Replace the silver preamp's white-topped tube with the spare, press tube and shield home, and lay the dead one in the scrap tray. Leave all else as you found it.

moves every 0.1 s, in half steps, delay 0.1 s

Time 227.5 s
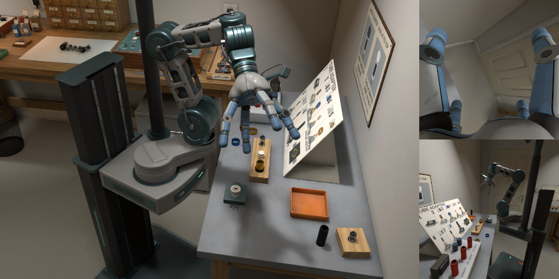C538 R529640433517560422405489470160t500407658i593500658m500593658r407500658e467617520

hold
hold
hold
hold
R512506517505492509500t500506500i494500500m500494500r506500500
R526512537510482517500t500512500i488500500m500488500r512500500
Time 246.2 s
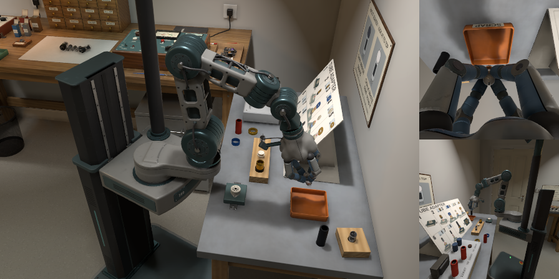C538 R572701466535593493580474555013t500484655i516500656m500516656r484500656e484613487

hold
R500502502
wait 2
R500500500
hold
R500502500498500498500
R502512498499500494500
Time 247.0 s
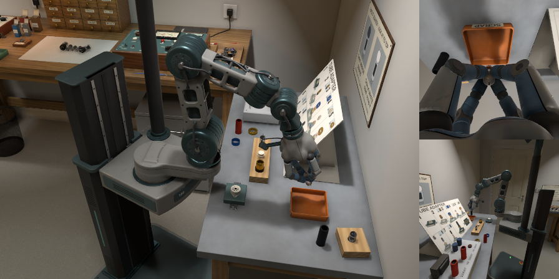C538 R572701466536593492579474555013t500484655i516500656m500516656r484500656e484613487

R504524498497500488500
R504524498497500488500
R504518500497500490500
R502514500499500492500
R502514498499500494500
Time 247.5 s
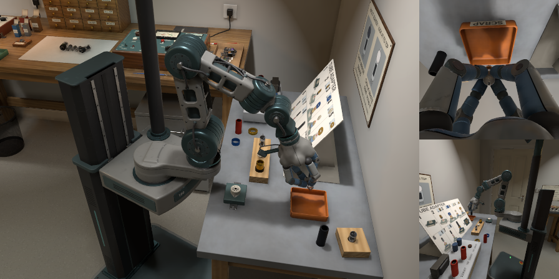C538 R573706466544589490577468556013t500484655i516500656m500516656r484500656e483613487

R502514498499500494500
R504516500499500492500t500519489i466499476m499467477r534499475e509500513
R508516501499500492500e524498545
R504514500497500494500e534496566
R502520500497500492500e540496566
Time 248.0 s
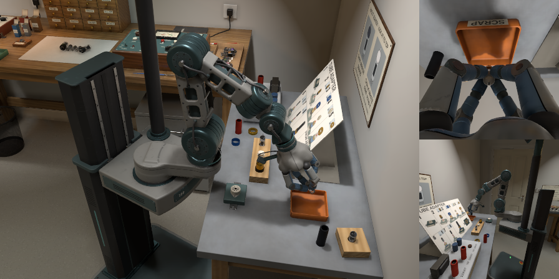C538 R575711465550586489574464556013t500484656i516500656m500516656r484500656e488613495

R502530498497500488500e548498547
R505538494495500485500e548500521
R505542494495502485500e544504498
R503540494497502488500e540508486
R502536496497502490500e532510481
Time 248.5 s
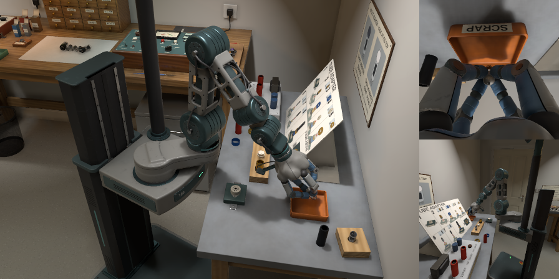C538 R576720465559580487570457558013t500484656i516500656m500516656r484500656e500613499

R502528498e524510482
R500518500t500517490i469499478m499470479r531499478e515508489
R500508498t500508496i485499492m500486492r515499492e507504495
Rt500499500i501500500m500501500r499500500e502502498
Rt500497500i503500500m500503500r497500500
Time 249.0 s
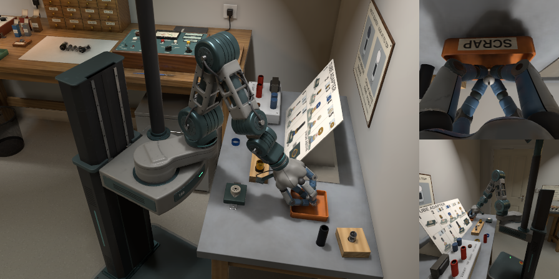C538 R577725465562577486569456558014t500483656i516500656m500516656r483500656e504615496

Rt500496500i504500500m500504500r496500500
R500502500t500489500i512500500m500511500r489500500
Rt500488501i512500500m500512500r488500500
Rt500492502i509500501m500509501r491500501
Rt500497501
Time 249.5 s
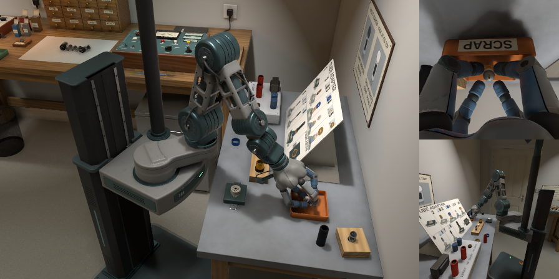C538 R577725465562578486569456558037t500471656i528500657m500528656r472500657e504615496

hold
hold
R496478500501500506500
R494454499505500513500e465492545
R499432494510508519500
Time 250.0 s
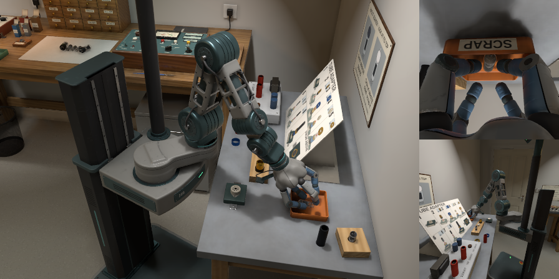C538 R576720465558580487570458557041t500470657i530500658m500530657r470500658e500614501

R506424481517520526500i498500500m500499500r502500500
R524440458526538525500i499500500r501500500
R538466440530554521500
R547480430530562517500
R549484429529564515500i501500500
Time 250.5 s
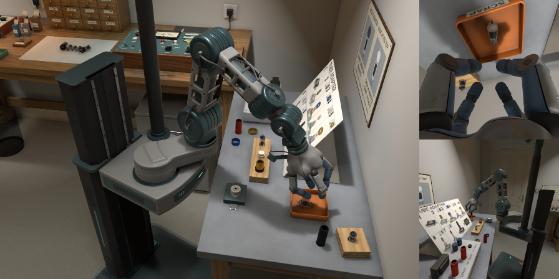C538 R581708455538592490591465523040t500470657i529500658m500529657r471500658e506615497

R549486429525564513500
R549490431523566512500
R549492433520566516500
R547494432520564520500
R545496436518560524500
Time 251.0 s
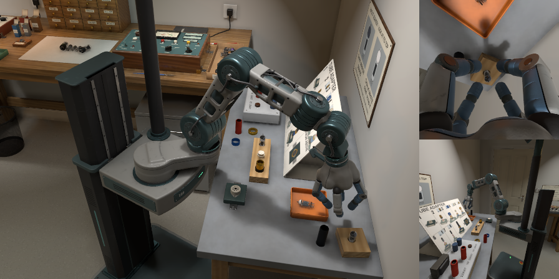C538 R594705437518598494589481459040t500470657i530500658m500529657r471500658e526625477

R540502442514554525500
R528516463508536519500
R514528483503518510500
R504518496
R502506498
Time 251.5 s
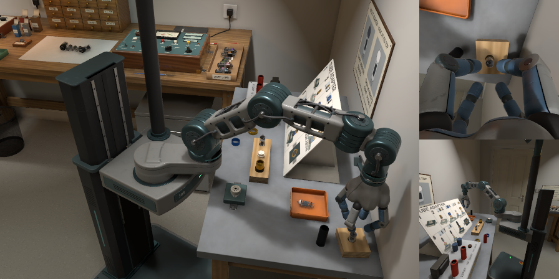C538 R600709427499600500570500429040t500470657i530500658m500529657r471500658e539638464

R500500498500500498500
hold
hold
R502516502i499500500r501500500
R502534502500502500500t500503499i493500498m500494498r506500498
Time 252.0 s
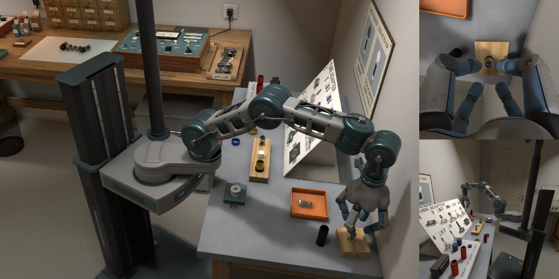C538 R601710427500600500570499429040t500470657i530500658m500529657r471500658e539638464

R502544502t500503500i497500500m500497500r503500500
R500546502500502500500t500504499i493500498m500493498r507500498
R500542502t500501501i501500501m500500501r499500501
R500532500t500504498i492500497m500493497r507500497
R500518500t500498501i501500501m500502501r498500501
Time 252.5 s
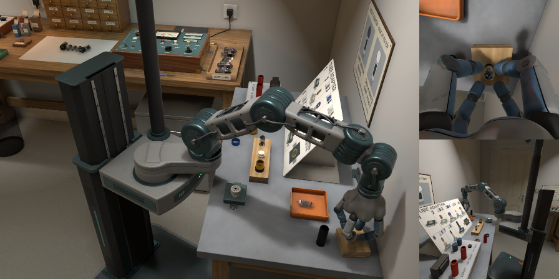C538 R601720427500600500569500428032t500474657i525500657m500524656r476500657e541641464

Rt500499501i502500501r498500501
hold
Rt500505500i496500501m500497501r504500501
Rt500512500i489500500m500490501r511500500
Rt500512500m500489500r511500500
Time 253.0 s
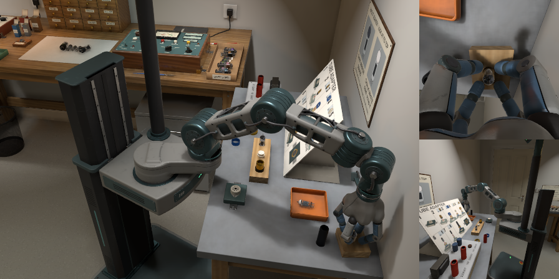C538 R601722427500600500569500428029t500475658i523500658m500524657r476500658e541641464

Rt500504498i494500497m500494497r506500497
Rt500508495i487500493m500487493r513500493
Rt500513492i479500487m500480488r521500487
Ri479500488m500480489r522500488
Rr521500488
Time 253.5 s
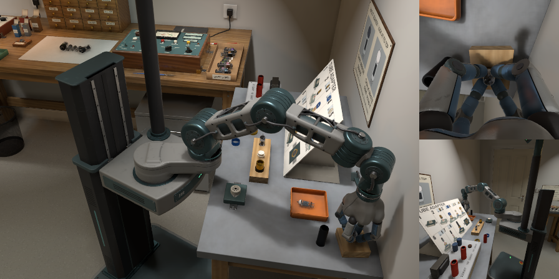C538 R601722427500600500569500428014t500483656i516500656m500516656r484500656e541641464

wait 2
R500482500
R498462500
R496442504500498500500e491486511
R492432515500492498500
R477436546499476492500
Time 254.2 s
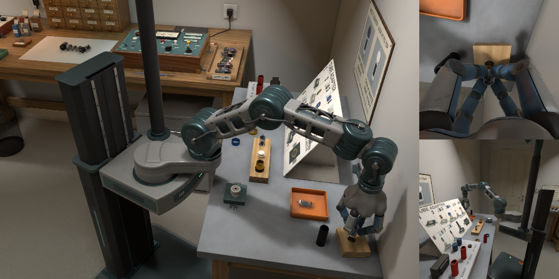C538 R600711428501600500571499430014t500483656i516500656m500516656r484500656e538637466

R460448576497462486500
R450458595494454483500
R448470601494450483500
R446476601491448485500
R445476603489448485500
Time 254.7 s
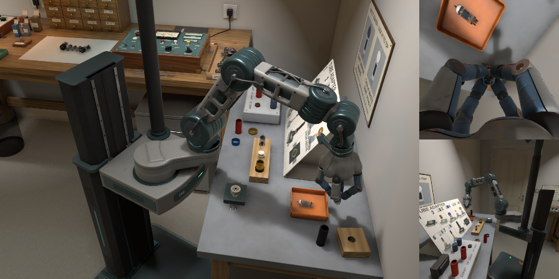C538 R587700455519598497594481471014t500483656i516500656m500516656r484500656e516619489

R447478605489448487500
R449480603489448489500
R451480604489448491500
R453482606489446493500
R455484606488444497500
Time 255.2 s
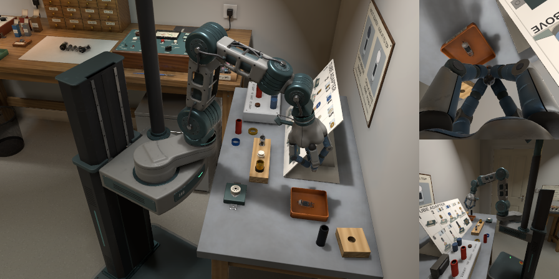C538 R575695481530595498594470517014t500483656i516500656m500516656r484500656e492612511

R457484606488444499500e434502554
R461484607490442499500e439504546
R461486609490442499500
R465488607490442501500
R465490609490440501500
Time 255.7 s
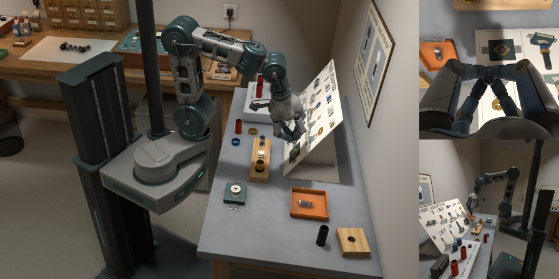C538 R564691510531595505570474566014t500483656i516500656m500516656r484500656e475613522

R467492611490440503500
R469492611488442503500
R473492612488442503500
R474494614487442505500
R478498614485444507500
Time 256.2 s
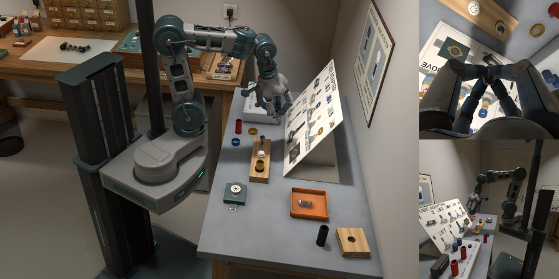C538 R556689541525597509525485596014t500483656i516500656m500516656r484500656e470613523

R480500615485444509500i479499488m500482490r521499488e530494525
R480500615487444511500
R482500615487444511500
R486502615487446513500
R486504615488446515500
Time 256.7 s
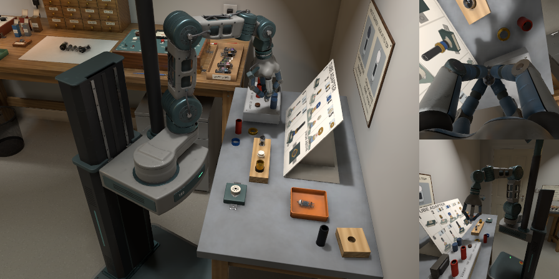C538 R550689575509600504469499595014t500483656i516500656m500516656r484500656e482613533

R487508611490446515500
R488514599493452513500
R493526566497468508500
R497534530500484504500i479499488r521499488
R499522506i479499488r521499488
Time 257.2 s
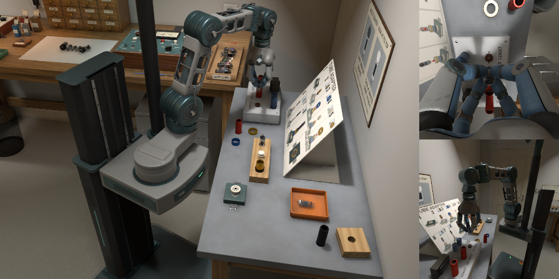C538 R547695594500600499441501581014t500483656i516500656m500516656r484500656e494618547

Ri479499488r521499488
Ri479499488r521499488
Ri479499488r521499488
Ri479499488r521499488
Ri479498488r521499488
R500510500i479498488r521498488
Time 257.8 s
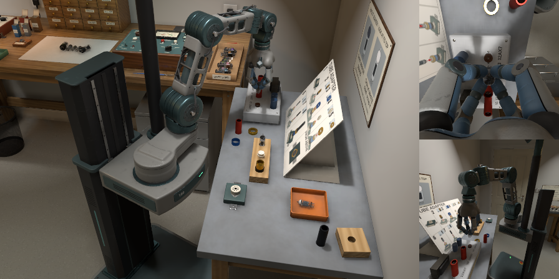C538 R548695594500600500441500581014t500483656i516500656m500516656r484500656e494618546

R502530500i479498488r521498488
R502544500i479498488r521498488e503506510
R502548500i479498488r521498488e503508512
R500540500i479498488r521498488
R500530498i479498488r521498488
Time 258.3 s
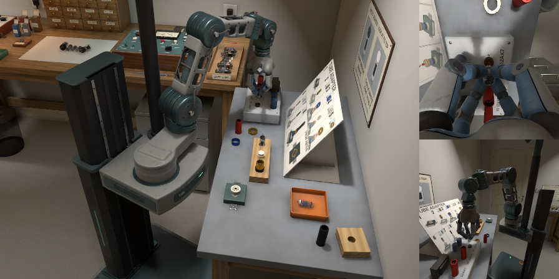C538 R548705594500600500441500581014t500483656i516500656m500516656r484500656e496620549

R500520498i479498488r521498488
R500514500i479498488r521498488
R500508500i479498488r521498487
R500504498i479498488r521498487
Ri479498488r521498487
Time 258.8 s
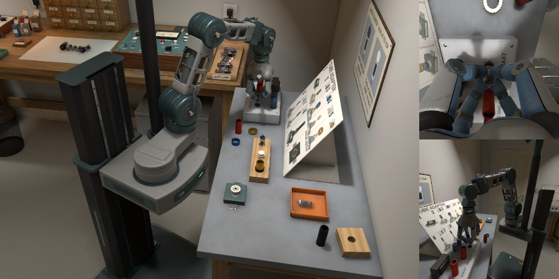C538 R548709594500600500441500581014t500483656i516500656m500516656r484500656e496620549

Ri479498488r521498488
Ri479498488r521498488
R500502500t500516491i472498482m500475485r528498482
R500506500t500517490i470498480m500473483r530498480
R500508500i470498480r530498480
R500510500t500517490i470498480r530498480
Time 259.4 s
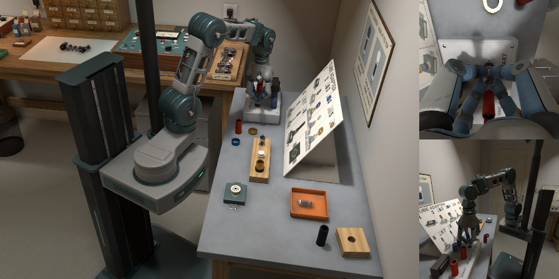C538 R548710594500600500441500581013t500484656i516500656m500516656r484500656e497620549

R500512500i470498480r530498480
R500516500i470498480r530498480
R500518500t500517491i470498481r530498480
Ri470498480r530498480
R500512500t500518490i471500481m500472482r529500481
R500508500
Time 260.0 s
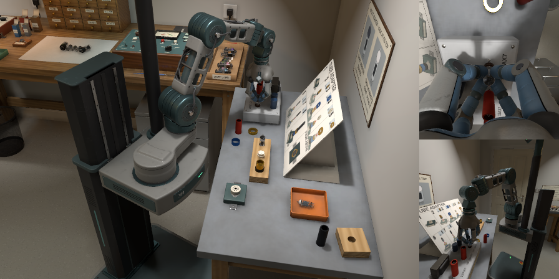C538 R548710594500600500441500581013t500484656i516500656m500516656r484500656e497621549

R500502500
R500498500
R500496500
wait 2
R500498500
R500500500t500514493i477500487m500478487r523500487
Rt500505498i492500496m500492496r508500496
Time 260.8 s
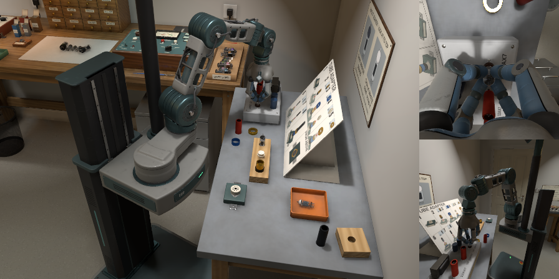C538 R548710594500600500441500581017t500482656i518500657m500518656r482500657e497621549

Rt500499500i501500500m500501500r499500500
Rt500497500i503500500m500503500r497500500
Rt500495500i505500500m500505500r495500500
Rt500491500i510500500m500510500r490500500
Rt500492501m500509501
Rr494500501
R500496498t500495501i505500501m500505501r495500501
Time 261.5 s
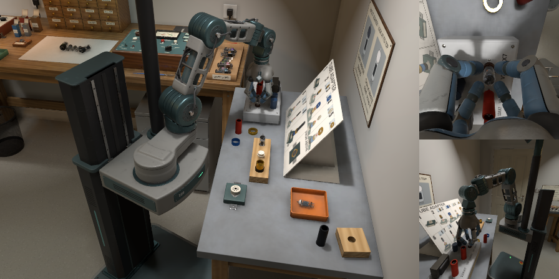C538 R548710594500600500441500581035t500473657i527500657m500527657r473500657e497621549

R500478498
R498454498
R493430491
R484420480m500501500
R465444452
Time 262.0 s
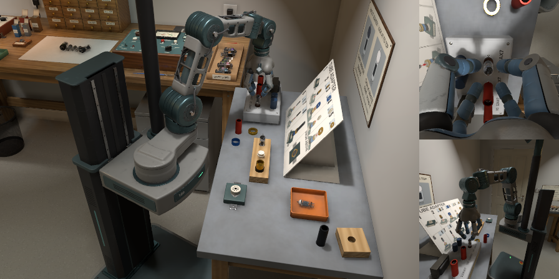C538 R546697592500600500441500581041t500469658i530500658m500530657r470500658e493618545

R445482424e431472447
R436514413e423478446
R434532417500502502500
R441550424
R450558435
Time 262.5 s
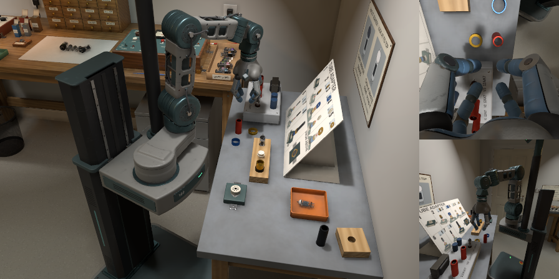C538 R529702569500600501442499582042t500469658i530500658m500530657r470500658e475613531

R468554461
R488544483498500500500
R498526496
hold
R500500500
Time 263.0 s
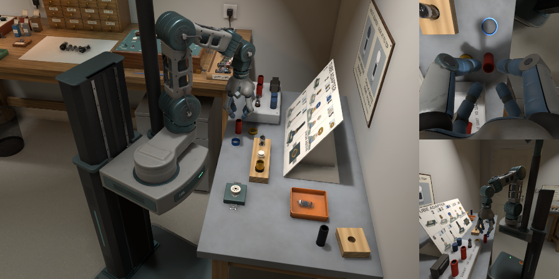C538 R527710566500600500442500582042t500469658i530500658m500530657r470500658e473613529

hold
R500502500
R500516500
R502534498t500501500i499500500m500499500r501500500
R502544498t500505498i493500497m500493497r507500497
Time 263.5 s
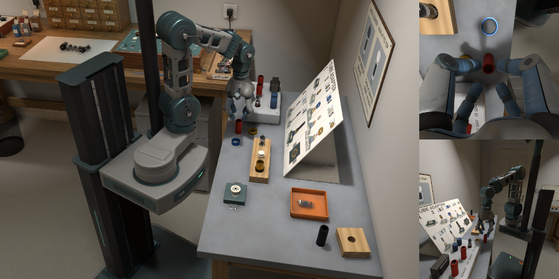C538 R527715566500600500442500582041t500470657i530500658m500530657r470500658e475613531

R500544498t500501500i499500500m500499500r501500500
R498538500t500505498i491500497m500491497r509500497
R500532500t500509496i486500494m500486494r514500494
R500518500t500499501i502500501m500502501r498500501
hold
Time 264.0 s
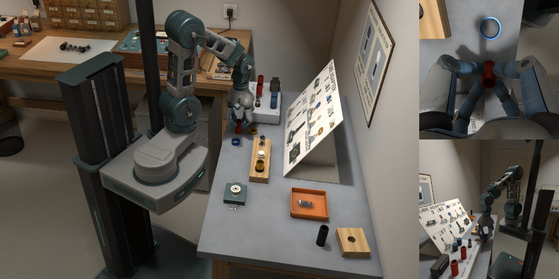C538 R527723566500600500442500582028t500476656i522500655m500522655r477500655e480613534

Rt500493503i509500503m500509504r491500503
Rt500504501i498500502m500499502r502500502
Rt500503500i499500500m500499500r501500500
Rt500506498i490500497m500491497r509500497
Rt500505500i494500500m500495500r505500500
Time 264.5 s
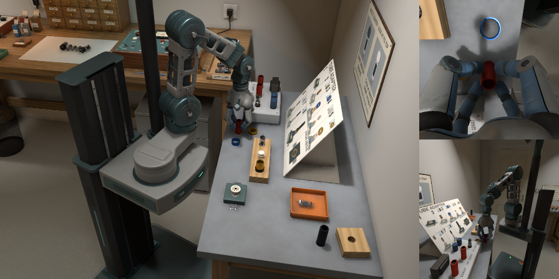C538 R527723566500600500442500582030t500476657i524500657m500525657r475500657e480613534

Ri496500500
Ri503500501m500498501r497500501
Rt500502499i497500499m500497499r503500499
R500502500t500507496i487500494m500488494r512500494
Rt500512493i479500490m500480489r520500490
Rt500514493i479500489m500479488r521500489
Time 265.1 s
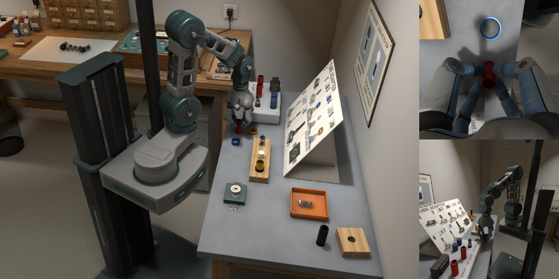C538 R527723566500600500442500582022t500480657i520500657m500520657r479500656e480613534

Rt500513493
hold
Rt500512494
hold
hold
R500480500
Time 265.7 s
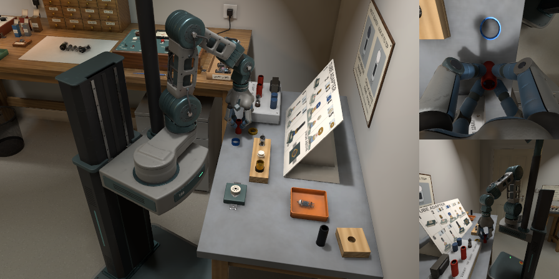C538 R527723566500600500442500582021t500480656i519500656m500520656r480500656e480613534

R500456500e473496491
R500432500e461496484
R502414502
R507406509
R516406520
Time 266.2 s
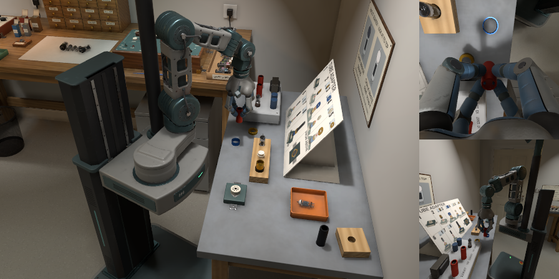C538 R528704566501600501442500582021t500480656i519500656m500520656r480500656e471612529

R532422541
R546442559
R557464572
R560478578
R560486580
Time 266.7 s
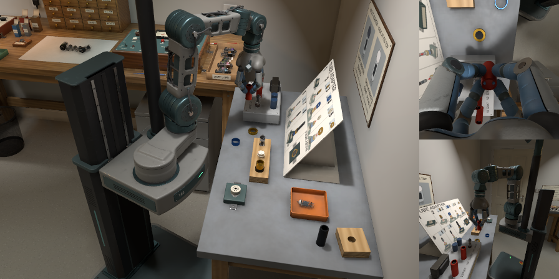C538 R540689582500600500442500582021t500480656i519500656m500520656r480500656e484614537

R555492574e560526558
R539508550
R519520526
R509516509
hold
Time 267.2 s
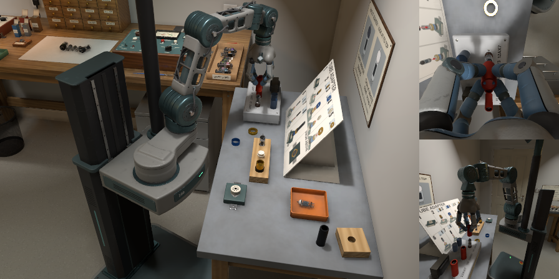C538 R548691593500600500442500582021t500480656i519500656m500520656r480500656e494618547

hold
R498500500
hold
hold
R498512500
R498524502i480501489m500479488r519501490
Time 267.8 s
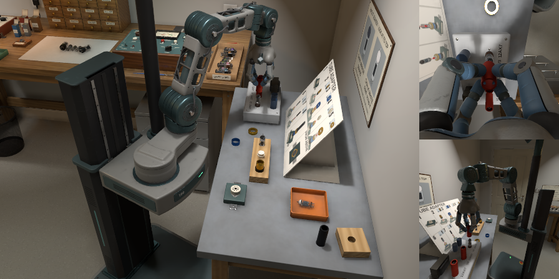C538 R548692594500600500442500582021t500480656i519500656m500520656r480500656e494618547

R498530502
R498532500
R500536498
R500538500
R500538500
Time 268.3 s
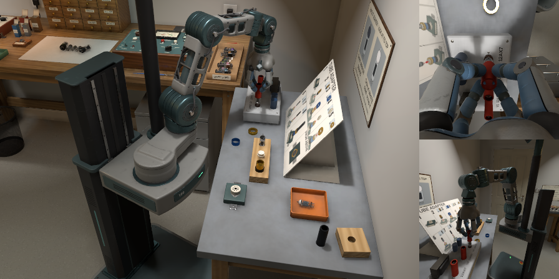C538 R548701594500600500442500582021t500480656i519500656m500520656r480500656e495619548

R498536500
R500528498
R500518500
R500510500
hold
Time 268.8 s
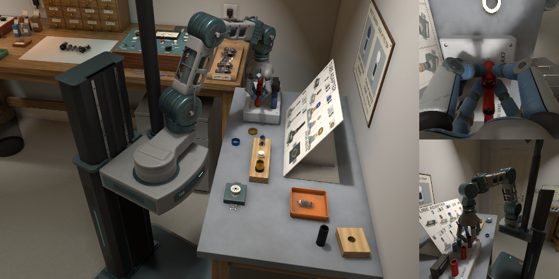C538 R548708594500600500442500582021t500480656i519500656m500520656r480500656e496620549

hold
hold
R500504500t500516491i474501484m500472482r526501485
R500508500t500518490i472501482m500471481r528501483
R500510500i472501482m500470480r528501483
R500512500i472501482r528501483
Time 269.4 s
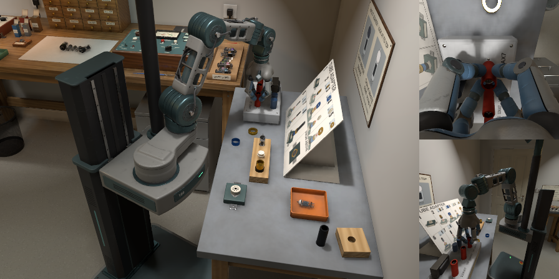C538 R548709594500600500442500582020t500481656i519500656m500519656r480500656e497620549

R500516500
R500520500
hold
Rm500472483r529500482
R498512500
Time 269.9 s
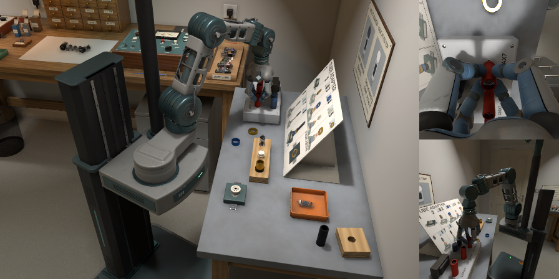C538 R548710594501600501442500582020t500480656i519500656m500519656r480500656e497620549

R498506500
R498500500
R498496500
R498494500
hold
hold
